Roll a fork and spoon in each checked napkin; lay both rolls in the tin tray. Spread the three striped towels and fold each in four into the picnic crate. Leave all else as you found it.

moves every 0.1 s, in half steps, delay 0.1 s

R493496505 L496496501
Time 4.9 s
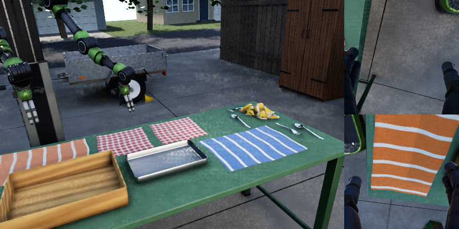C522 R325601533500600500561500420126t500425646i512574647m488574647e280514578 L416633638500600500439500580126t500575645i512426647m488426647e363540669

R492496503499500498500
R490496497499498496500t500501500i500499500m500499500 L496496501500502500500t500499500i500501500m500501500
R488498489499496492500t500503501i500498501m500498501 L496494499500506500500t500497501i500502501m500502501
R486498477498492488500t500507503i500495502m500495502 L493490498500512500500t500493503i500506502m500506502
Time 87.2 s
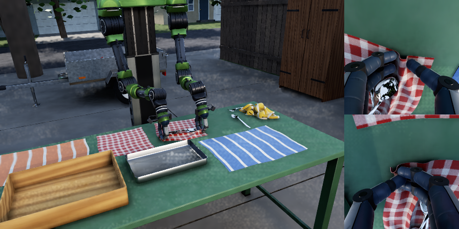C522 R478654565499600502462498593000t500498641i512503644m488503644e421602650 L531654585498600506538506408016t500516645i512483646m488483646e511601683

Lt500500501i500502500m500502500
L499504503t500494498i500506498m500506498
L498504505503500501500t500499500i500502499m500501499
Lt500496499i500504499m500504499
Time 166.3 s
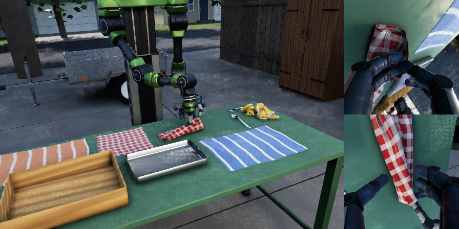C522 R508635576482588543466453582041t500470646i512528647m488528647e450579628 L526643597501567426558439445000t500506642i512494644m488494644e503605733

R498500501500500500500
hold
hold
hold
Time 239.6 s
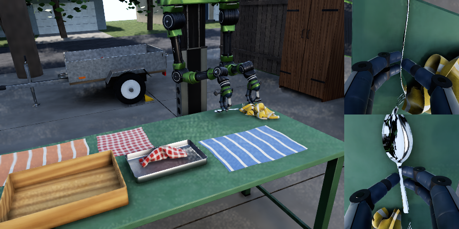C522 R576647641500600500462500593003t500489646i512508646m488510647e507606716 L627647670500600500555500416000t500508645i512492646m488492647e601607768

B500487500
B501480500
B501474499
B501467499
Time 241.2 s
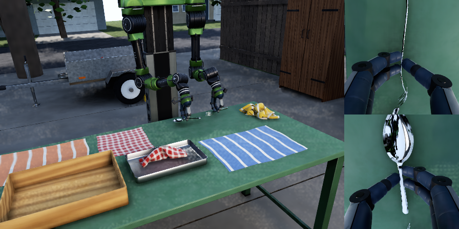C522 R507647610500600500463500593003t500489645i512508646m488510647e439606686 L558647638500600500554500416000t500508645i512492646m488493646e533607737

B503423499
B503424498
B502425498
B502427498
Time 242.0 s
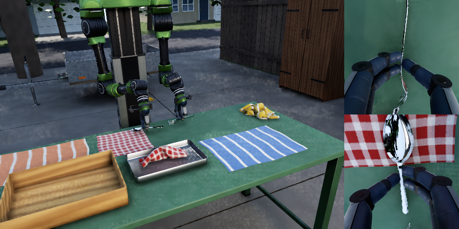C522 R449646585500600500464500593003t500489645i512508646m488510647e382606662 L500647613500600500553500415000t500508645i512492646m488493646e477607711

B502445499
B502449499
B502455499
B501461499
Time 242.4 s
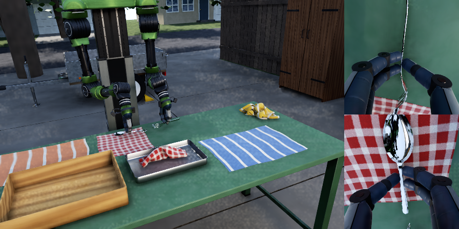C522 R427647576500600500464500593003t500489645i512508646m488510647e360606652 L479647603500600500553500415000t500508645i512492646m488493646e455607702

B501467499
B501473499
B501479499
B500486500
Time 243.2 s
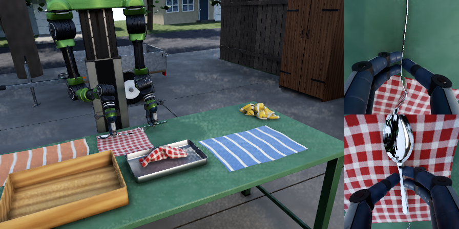C522 R410647569500600500465500594003t500489645i512508646m488510647e344606645 L462647596500600500553500415000t500508645i512492646m488493646e439607695

R498500501
hold
hold
hold
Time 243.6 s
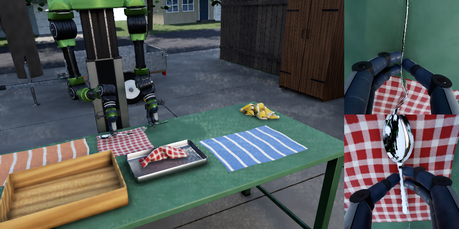C522 R410647569500600500465500594003t500489645i512508646m488510647e344606646 L462647596500600500553500415000t500508645i512492646m488493646e439607695

hold
R508500504 L505492502
R517502505500498500500 L510486503503502501500
R524506507 L513480502
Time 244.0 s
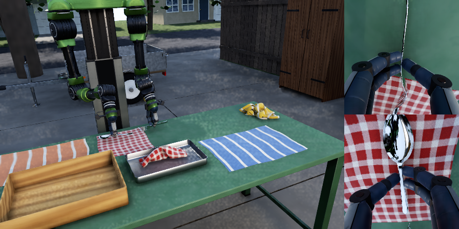C522 R410647569500600500465500594003t500489645i512508646m488510647e344606646 L462647596500600500553500415000t500508645i512492646m488493646e439607695

R528508507 L514478504503504501500
R528510507500498500500 L513480502503504501500
R526510508 L511482502
R522510507 L509484501503502501500
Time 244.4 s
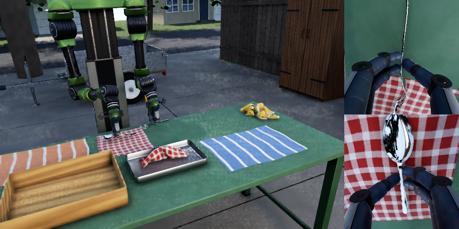C522 R415648570500600500464500593003t500489645i512508646m488510647e346606644 L465644596499600502551502414000t500508645i512492646m488493646e439607693

R517510505
R512512504 L501492502504500501500
R510514503
R506512504 L499496503503500501500
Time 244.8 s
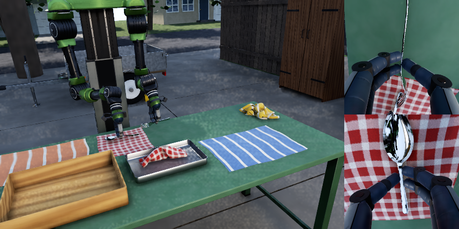C522 R418650571500600500463500593003t500489645i512508646m488510647e347606643 L466642596499600503550503414000t500508645i512492646m488493646e439607692

R503510503 L499496503
hold
R501502502 Lt500493497m500505498
hold
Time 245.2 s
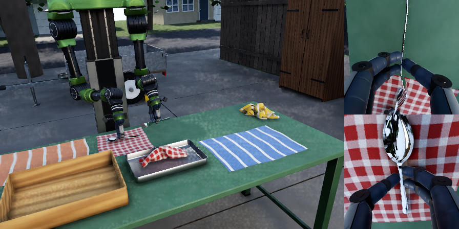C522 R419652571500600500463500593003t500489645i512508646m488510647e348606643 L466642597498600504550505414000t500508645i512492646m488493646e440607691

hold
hold
Rt500503499i500498499m500498499
Rt500499500i500499500m500499500
Rt500498500i500502500m500502500
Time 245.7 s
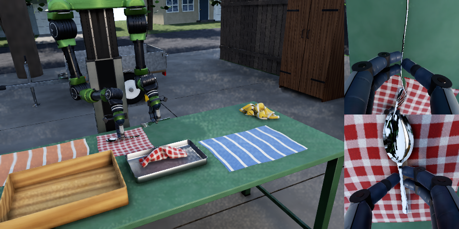C522 R419652571500600500463500593003t500489645i512508646m488510647e348606643 L466642596498600504550505414000t500508645i512492646m488493646e440607691

Rt500497500i500503500m500503500
Rt500497500i500504500m500504500
hold
hold
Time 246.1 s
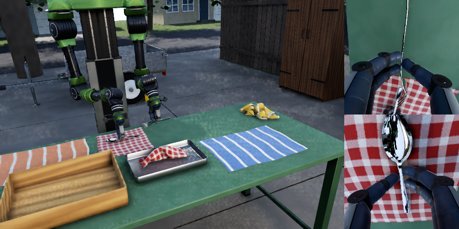C522 R419652571500600500463500593009t500486646i512511646m488512647e348606643 L466642596498600504550505414000t500508645i512492646m488493646e440607691

Ri500502500
Rt500495500i500505500m500505500
Ri500505500
hold
Rt500499500
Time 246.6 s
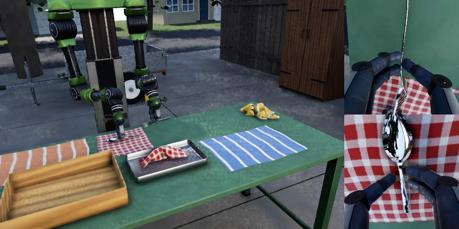C522 R419652571500600500463500593018t500482646i512516646m488517647e348606643 L466642597498600504550505414000t500508645i512492646m488493646e440607691

Rt500498500i500503500m500502500
hold
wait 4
R498496501t500499500i500501500m500501500
R498488501
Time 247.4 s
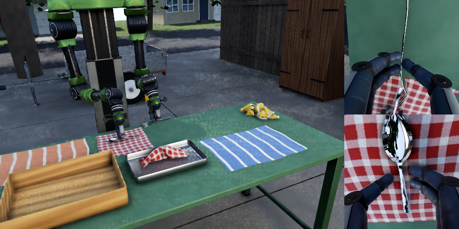C522 R419652571500600500463500593024t500479646i512520646m488520647e348606643 L466642597498600504550505414000t500508645i512492646m488493646e440607691

R496474501t500497500i500503500m500503500
R496456501
R496456501
R496468501
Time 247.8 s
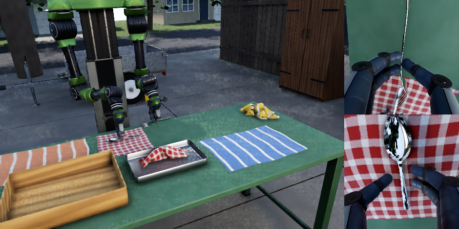C522 R419649571500600500463500593029t500476646i512522647m488522647e348606643 L466642596498600504550505414000t500508645i512492646m488493646e440607691

R498486501
hold
hold
hold
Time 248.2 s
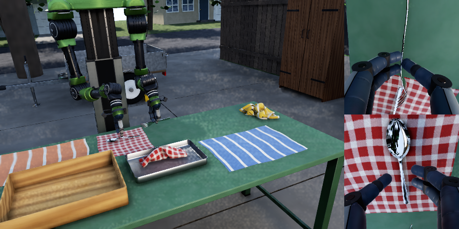C522 R419645571500600500463500593030t500476646i512523647m488523647e348606643 L466642597498600504550505414000t500508645i512492646m488493646e440607691

R490494501 L492498496503502501500
R479490501500502500500t500499500i500501500m500501500 L481496490504504501500
R462484501500504500500 L466494480508506504500
R447478500500506500500t500498500i500502500m500502500 L452494472510508505500
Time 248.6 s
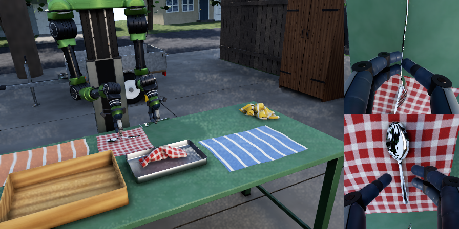C522 R417644571500600500464500593031t500475646i512524647m488523647e348606643 L464642595498600506549506413000t500508645i512492646m488493646e440607690

R439474500500508500500 L444496469513508506500
R437474501500508500500m500502500 L441496466513510506500
R437478501500510500500i500501500 L441496466513508506500
R439480502500510500500t500499500i500501500 L441496466512508509500
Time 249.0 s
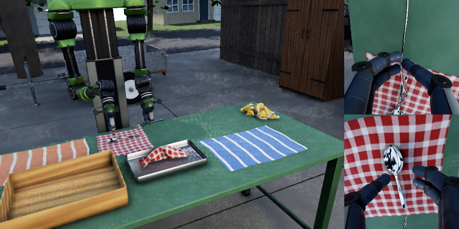C522 R408641571500600500468500595035t500474646i512525647m488525647e343606646 L455641590495599513544514412000t500508645i512492646m488493646e440606682

R439486502500510500500 L439496466512508509500
R442490504500508500500 L439498466512508509500
R444492505501508502500 L439500466513508508500
R446492504501508502500i500501500m500501500 L439500466513508508500
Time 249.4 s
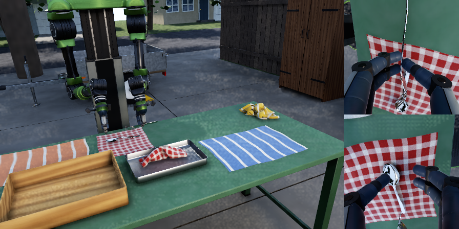C522 R398638571501600500473500596036t500473646i512526647m488526647e339607650 L446641585492598520540522411000t500508645i512492646m488493646e440605674

R447494506501510502500 L441502466512508509500
R447496506498510501500 L441502466511508507500
R448496508498510501500 L440504468511508507500
R450496507500510500500 L440504468512506509500
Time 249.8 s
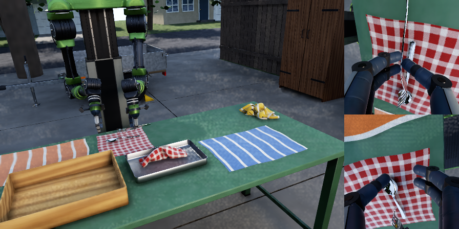C522 R389638571500600500478500598037t500473646i512527647m488527647e336607654 L436641579489595528534530411000t500508645i512492646m488493646e439603664

R450496507500510500500 L440506468512506509500
R454498508500510500500 L443508469512506509500
R462498507500508500500 L451506475509504507500
R473498507500506500500 L464504481506504504500
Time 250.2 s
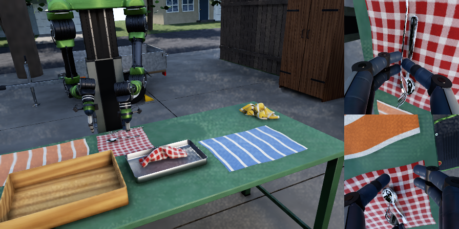C522 R381637572500600500484500599037t500473646i512527647m488527647e333607658 L426643574486592535529538412000t500508645i512492646m488493646e436599655

R485498505 L480502490503502503500
hold
hold
hold
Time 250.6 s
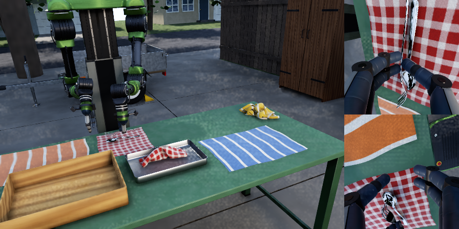C522 R378637573500600500486500599037t500473646i512527647m488527647e332607660 L422643572485591538528541413000t500508645i512492646m488493646e435597651

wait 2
L501502502
L498506501
L498512501
L496514501
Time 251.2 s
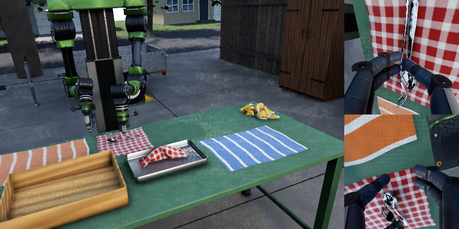C522 R378637573500600500486500599037t500473646i512527647m488527647e332607660 L422644572484591538528541413000t500508645i512492646m488493646e435597651

L496514501
L496514501
L496516501
L496516501
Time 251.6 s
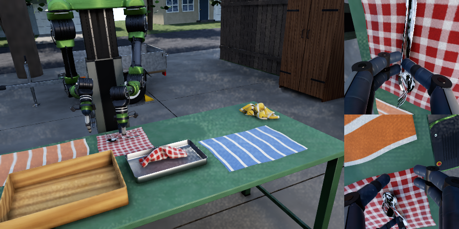C522 R378637573500600500486500599037t500473646i512527647m488527647e332607660 L421647571485591538528541413000t500508645i512492646m488493646e435597651

L496514499m500504499
L496512499
hold
hold
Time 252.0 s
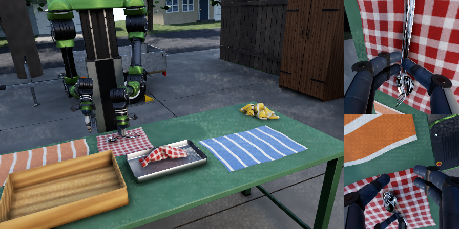C522 R378637573500600500486500599037t500473646i512527647m488527647e332607660 L421649571484591538528541413000t500508645i512492646m488492647e434597651

L501500502
hold
hold
hold
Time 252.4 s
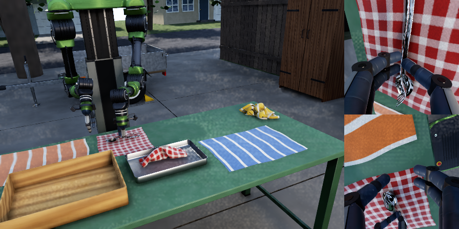C522 R378637573500600500486500599037t500473646i512527647m488527647e332607660 L421650571484591538528541413000t500508645i512492646m488492647e434597651

Lt500495497i500504498m500504498
Lt500498499i500501499m500501499
Lt500501500i500499500m500499500
Lt500502500i500498500m500498500
Lt500503500i500497500m500496500
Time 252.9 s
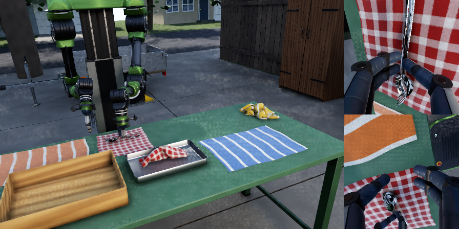C522 R378637573500600500486500599037t500473646i512527647m488527647e332607660 L421650571484591538528541413000t500509645i512491646m488492647e434597651

Lt500504500i500496500m500496500
Lm500496500
hold
Lt500504500i500496500m500496500
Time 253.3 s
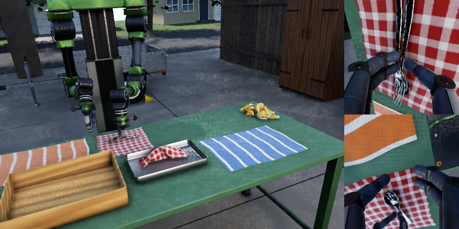C522 R378637573500600500486500599037t500473646i512527647m488527647e332607660 L421650571484591538528541413008t500513645i512488646m488488647e434597651

Lt500505500i500496500m500496500
hold
Lm500498500
Lt500503500i500497500m500497500
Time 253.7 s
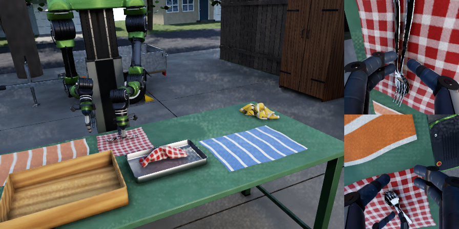C522 R378637573500600500486500599037t500473646i512527647m488527647e332607660 L421650571484591538528541413017t500518645i512484646m488484647e434597651

Lt500502500
L501498502
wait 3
Lt500501500i500499500
L501492502
L501484502497500499500t500502500i500498500m500498500
L503474501495498498500t500502500
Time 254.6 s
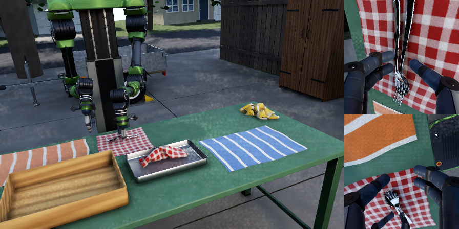C522 R378637573500600500486500599037t500473646i512527647m488527647e332607660 L421649571484591538528541413023t500521645i512480646m488481647e434597651

L504468501494498496500t500503500i500497500m500497500
L507466502492498494500
L508468504492498494500t500503500i500497500m500497500
L510472511489498493500
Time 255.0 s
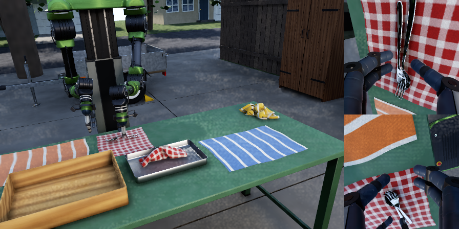C522 R378637573500600500486500599037t500473646i512527647m488527647e332607660 L421645571486593534529537412028t500524645i512478646m488478647e434598652

L513476519487496494500t500502500i500498500m500497500
L518482532482496491500
L520486544480496490500t500502500i500498500m500498500
L524488557477496489500
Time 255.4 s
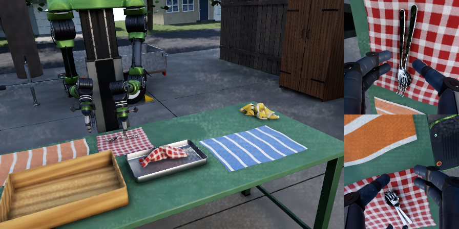C522 R378637573500600500486500599037t500473646i512527647m488527647e332607660 L423641573489596527532530410033t500526645i512476646m488475647e435600658

L526488561475496490500t500501500
L521492548482498491500
hold
hold
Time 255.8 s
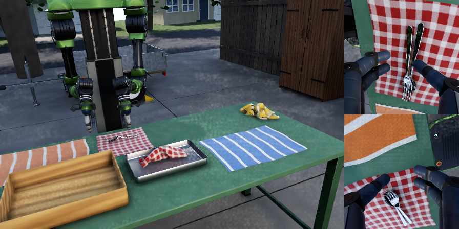C522 R378637573500600500486500599037t500473646i512527647m488527647e332607660 L428639581494599514536515408036t500527645i512474646m488474647e436605672

L501500502500500500500
R498500501
hold
R505500509501498502500t500498500i500501500m500501500 L500500511t500501500i500499500m500499500
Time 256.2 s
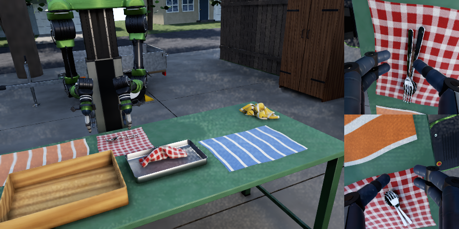C522 R378637573500600500486500599037t500473646i512527647m488527647e332607660 L428639582495599513536514408036t500527645i512474646m488474647e436605674

R519504519503492503500 L500502523
R537510534508484504500t500497500i500502500m500502500 L496506544500498500500t500503500i500497500m500497500
R556518550512476504500i500502500 L495510563
R564522560514474504500t500498500i500503500m500503500 L492514575t500503500i500497500m500497500
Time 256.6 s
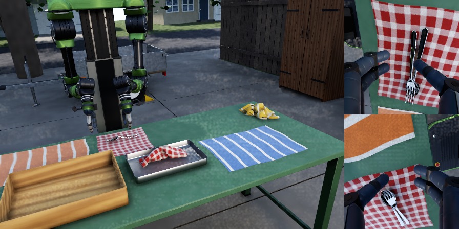C522 R381638575499600502482498598040t500471646i512528647m488528647e331607660 L428640585495599513536514408038t500528645i512473646m488473647e437606676

R564526562516472503500 L493518577500498500500
R555526555514476504500t500498500i500502500 L494522566t500502500i500498500m500498500
R543528544511482502500 L495524553
R528528531509488501500 L494524538
